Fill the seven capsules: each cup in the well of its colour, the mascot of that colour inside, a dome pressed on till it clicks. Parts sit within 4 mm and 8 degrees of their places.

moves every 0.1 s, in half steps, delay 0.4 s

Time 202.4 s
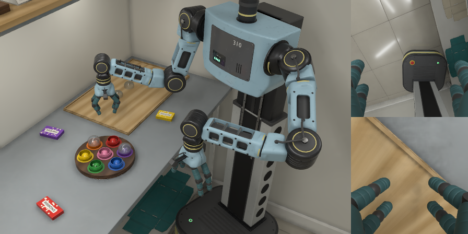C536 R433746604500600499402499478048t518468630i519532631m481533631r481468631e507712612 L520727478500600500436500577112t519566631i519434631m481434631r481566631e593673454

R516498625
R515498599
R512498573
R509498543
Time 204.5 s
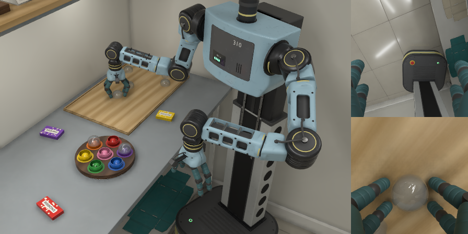C536 R438755645500600500402500478048t518468630i519532631m481533631r481468631e512710627 L520727478500600500436500577112t519566631i519434631m481434631r481566631e593673454

Rt500504500i500495500m500496500r500505500
Rm500496500
Rt500504501i500501501m500496501r500504501
Rt500499500r500498500
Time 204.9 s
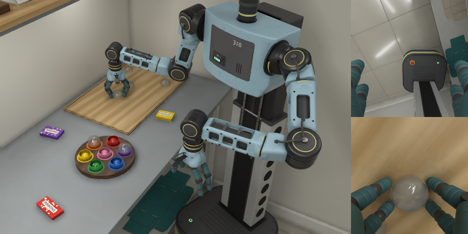C536 R438755644500600500402500478043t518470630i519529631m481530631r481471631e512710627 L520727478500600500436500577112t519566631i519434631m481434631r481566631e593673454

Rt500501500i500496500m500498500r500502500
Rt500504499i500490498m500493498r500508498
Ri500492498m500495498r500508498
R502498501
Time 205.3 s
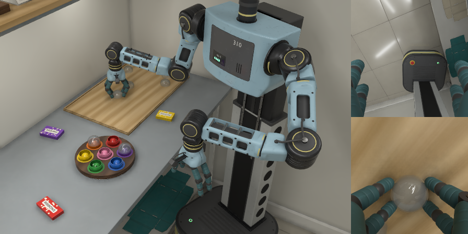C536 R438755644500600500402500478038t518473631i519528631m481526631r481474631e512710627 L520727478500600500436500577112t519566631i519434631m481434631r481566631e593673454

R502484501i500495499
R502470501
R502456501m500495499
R502448497
R502456487
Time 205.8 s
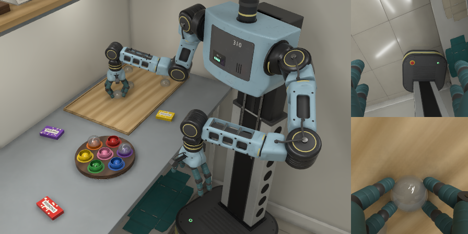C536 R438755645500600500402500478036t518474631i519525631m481525630r481475631e512710627 L520727478500600500436500577112t519566631i519434631m481434631r481566631e593673454

R504468471
R505482445
R508490420
R510496394
